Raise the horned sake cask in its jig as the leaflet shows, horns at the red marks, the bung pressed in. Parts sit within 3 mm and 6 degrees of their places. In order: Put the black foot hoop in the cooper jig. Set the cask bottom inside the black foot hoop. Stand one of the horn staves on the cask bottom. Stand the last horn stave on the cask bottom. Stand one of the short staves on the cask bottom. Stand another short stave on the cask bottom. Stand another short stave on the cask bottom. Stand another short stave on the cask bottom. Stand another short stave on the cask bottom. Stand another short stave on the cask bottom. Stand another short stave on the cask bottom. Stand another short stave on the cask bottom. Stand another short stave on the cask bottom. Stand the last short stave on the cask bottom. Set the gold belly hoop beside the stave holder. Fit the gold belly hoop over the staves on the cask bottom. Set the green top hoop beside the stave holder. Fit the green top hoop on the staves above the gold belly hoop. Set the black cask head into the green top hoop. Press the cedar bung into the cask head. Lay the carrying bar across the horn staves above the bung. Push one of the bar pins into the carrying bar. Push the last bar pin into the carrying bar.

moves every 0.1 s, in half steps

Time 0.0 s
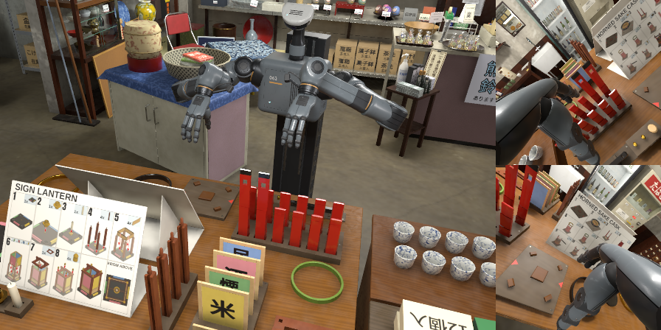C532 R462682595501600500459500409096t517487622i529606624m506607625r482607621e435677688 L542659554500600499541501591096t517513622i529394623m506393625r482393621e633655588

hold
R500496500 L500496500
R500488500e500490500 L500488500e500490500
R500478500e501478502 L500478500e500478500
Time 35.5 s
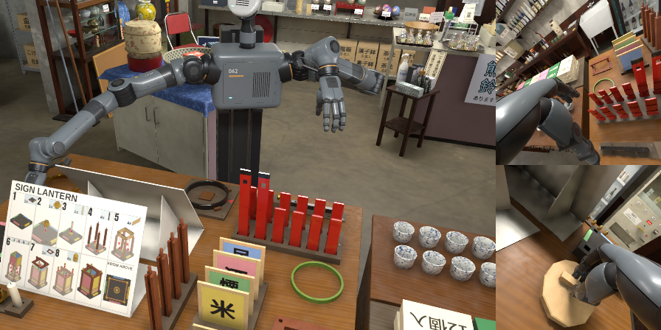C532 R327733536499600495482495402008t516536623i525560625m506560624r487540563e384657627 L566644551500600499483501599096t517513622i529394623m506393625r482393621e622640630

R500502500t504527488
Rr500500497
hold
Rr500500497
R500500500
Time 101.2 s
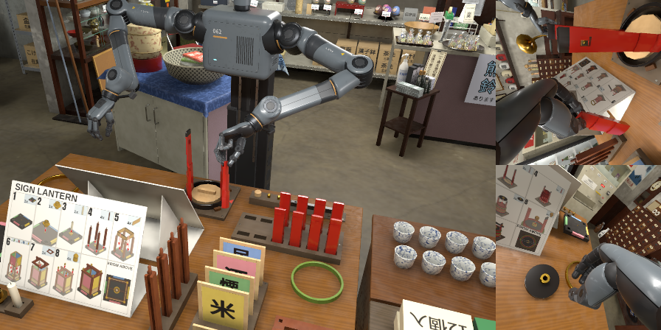C532 R370689598500600500435500424016t517530623i525564625m506563625r487540567e371596695 L488675533478565427593490464001t516461623i524443625m506443624r486457557e598615592

L470492504491556467500e459428449
L467492509497556468500e448438448
L464492512503556466500
L464496512506556463500t506471487i499518492
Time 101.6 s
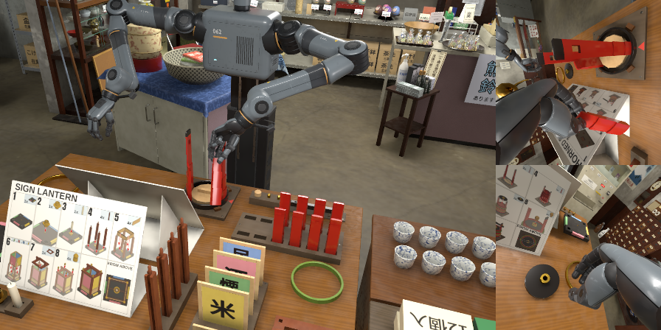C532 R370689598500600500435500424016t517530623i525564625m506563625r487540567e371596695 L481673534466568435565468432001t516461623i524443625m506443624r486457557e588602581

L460496513511558464500
L461498515517560464500
L459500516521562465500
L461504515524560468500
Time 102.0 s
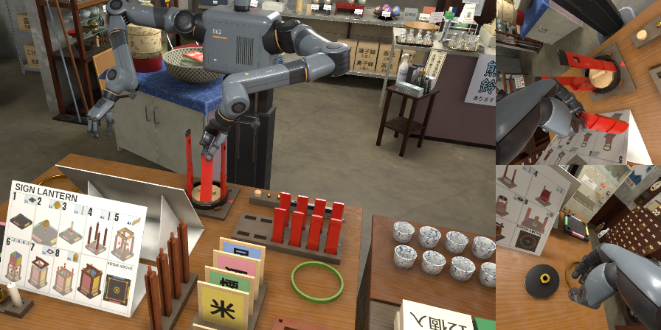C532 R370689598500600500435500424016t517530623i525564625m506563625r487540567e371596695 L472673538462583459519464409001t517462623i524443625m506444624r486457557e569602571

L459508518530560473500
L460514521533560476500
L461520523532560481500e359526494
L464530527531562485500e355524509
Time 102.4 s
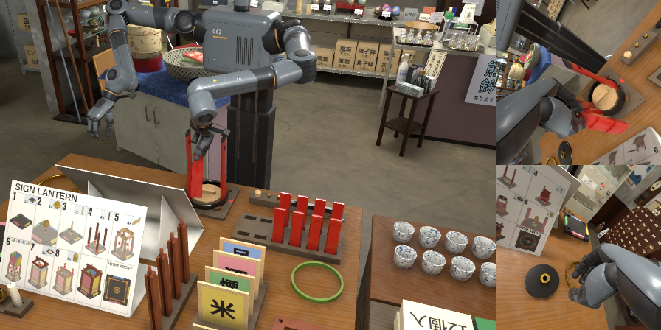C532 R370689598500600500435500424016t517530623i525564625m506563625r487540567e371596695 L464676544467594496471487405001t517462623i524443625m506444624r486457557e542607567

L463538531530562489500e350532527
L467546536525558493500
L471554539517552495500
L482550532508536498500
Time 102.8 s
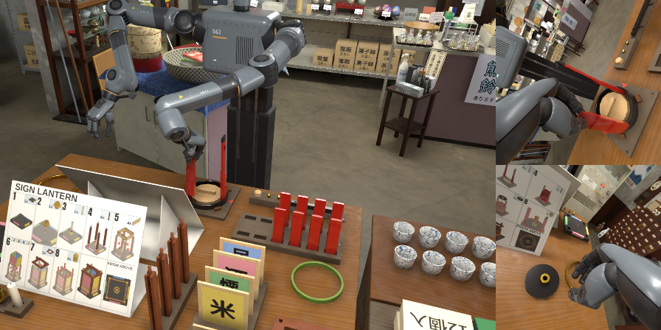C532 R370689598500600500435500424016t517530623i525564625m506563625r487540567e372596695 L457685552478594527433506426001t517462624i524443625m506444624r486457557e513615576

L495538518501516498500
L503522503499504498500
hold
hold
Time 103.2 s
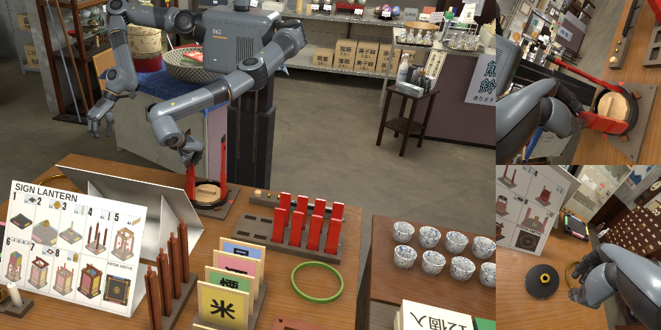C532 R370689598500600500435500424016t517530623i525564625m506563625r487540567e372596695 L456690554481594530428507431001t517462624i524443625m506444624r486457557e507618580

hold
hold
L501500502
L501502504
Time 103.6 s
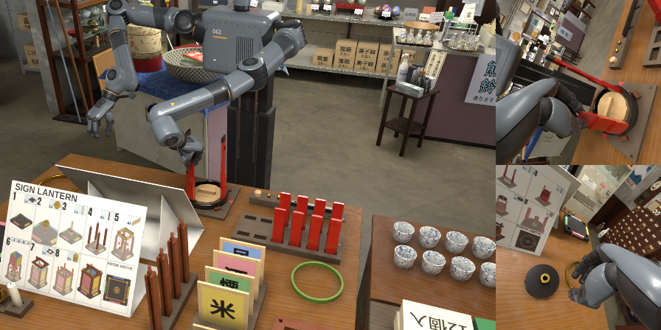C532 R370689598500600500435500424016t517530623i525564625m506563625r487540567e371596695 L456691554481594529428507431001t517462623i524443625m506444624r486457557e508618579

L501504504498502501500
L504506505498504501500
L504506507500506500500
L503506510500506500500
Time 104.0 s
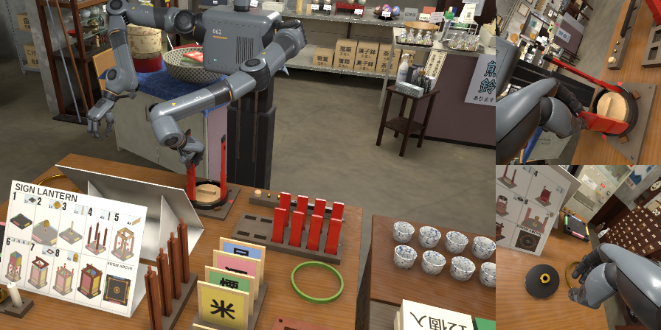C532 R370689598500600500435500424016t517530623i525564625m506563625r487540567e371596695 L457692555481594529426506433001t517462623i524443625m506444624r486457557e510619578

L501506510498504499500
L503506510498504499500
L503504510
L502504508500502500500
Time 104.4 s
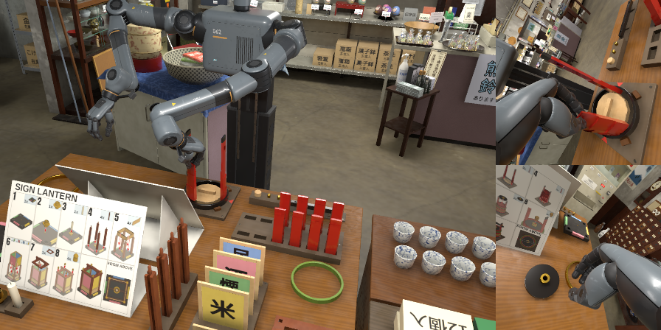C532 R370689598500600500435500424016t517530623i525564625m506563625r487540567e372596695 L457693557483594529424506435001t517462624i524443625m506444624r486457557e511619577

L502506508
L502508506
L501508502
L500510500
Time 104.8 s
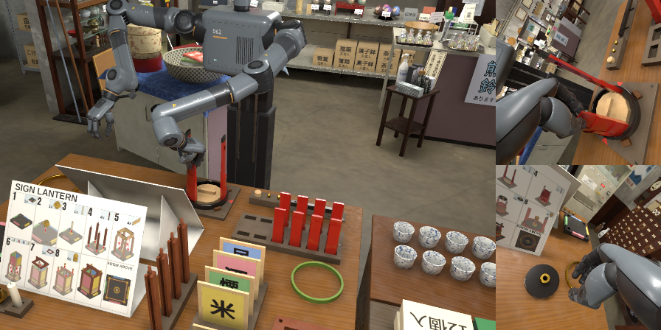C532 R370689598500600500435500424016t517530623i525564625m506563625r487540567e372596695 L457695558483594529424506435001t517462624i524443625m506444624r486457557e512620577

L501512502
L501512502t504471486m500513493
L500510500
L500510500
